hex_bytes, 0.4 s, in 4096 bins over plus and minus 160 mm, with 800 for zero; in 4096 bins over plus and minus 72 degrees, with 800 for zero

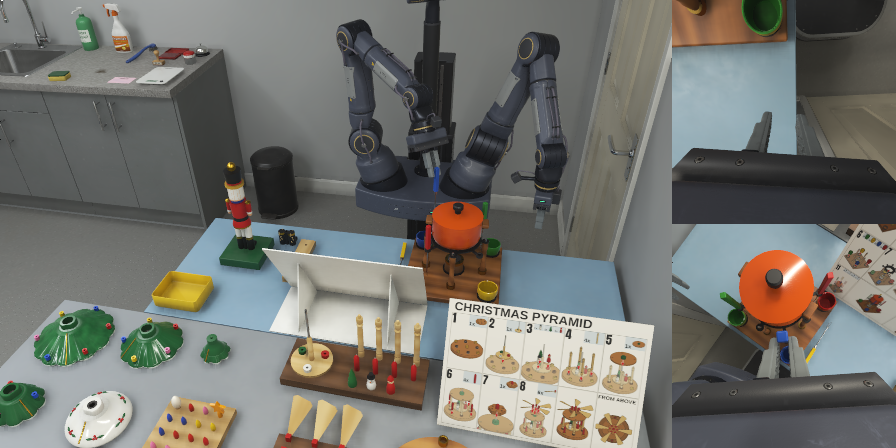R 237 844 1437, 19 88 -43, -91 0 -41, 11. L 556 1010 1395, 0 100 0, 39 0 92, 30. Base. Camera 1902, -4 58 82, 100 6 0

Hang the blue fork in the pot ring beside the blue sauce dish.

77F7F98F4800800800FF5800800800800800800BA1800800800
